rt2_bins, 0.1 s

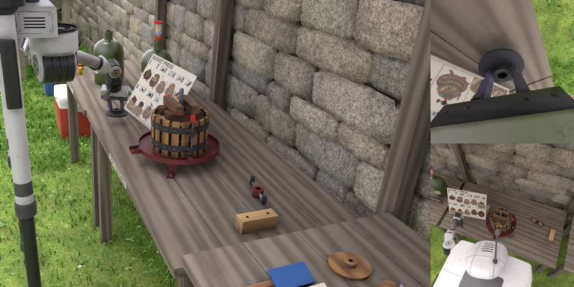R 563 572 64, 15 33 -93, -91 42 0, 39. Base. Camera 61 -1405 794, 42 82 -40, 90 -42 7

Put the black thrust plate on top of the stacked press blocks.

0 133 115 140 127 127 122 255 128 128 128
